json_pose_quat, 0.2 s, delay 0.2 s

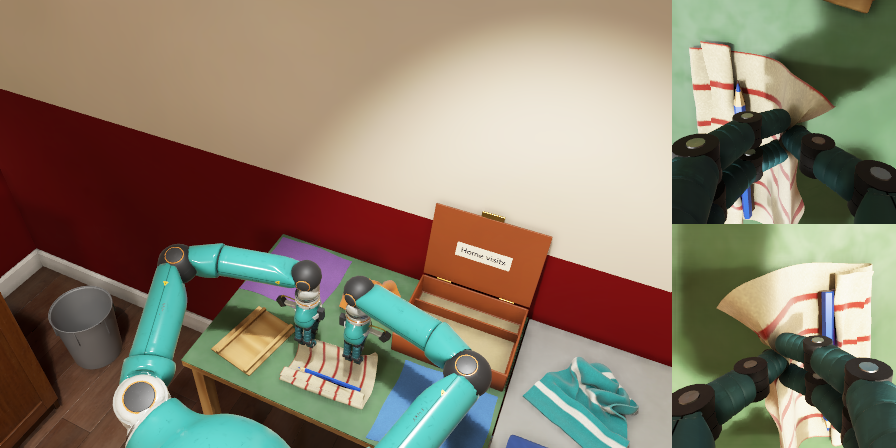R 502 -70 94, 0 0 -100, -100 0 0, 0, tips 0 -7 146, 12 3 147, -12 3 147. L 498 58 93, 1 -1 -100, 100 0 1, 0, tips 0 8 146, 12 -4 147, -12 -3 147. Base. Camera -341 -406 1336, 68 32 -66, 43 -90 0
{"right": {"position": [0.502, -0.070, 0.094], "rotation": [0.002, -0.708, 0.706, 0.000], "gripper": 0.000, "thumb": [0.000, -0.007, 0.146], "index": [0.012, 0.003, 0.147], "middle": [-0.012, 0.003, 0.147]}, "left": {"position": [0.498, 0.058, 0.093], "rotation": [0.007, 0.707, 0.707, 0.000], "gripper": 0.000, "thumb": [0.000, 0.008, 0.146], "index": [0.012, -0.004, 0.147], "middle": [-0.012, -0.003, 0.147]}, "base": [0.000, 0.000, 0.000]}

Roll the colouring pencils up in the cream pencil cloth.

{"right": {"position": [0.463, -0.070, 0.107], "rotation": [0.000, -0.708, 0.707, 0.001], "thumb": [0.000, 0.012, 0.136], "index": [0.012, -0.012, 0.139], "middle": [-0.012, -0.012, 0.139]}, "left": {"position": [0.459, 0.059, 0.105], "rotation": [0.005, 0.706, 0.708, 0.000], "thumb": [0.000, -0.010, 0.136], "index": [0.012, 0.009, 0.140], "middle": [-0.012, 0.011, 0.140]}}
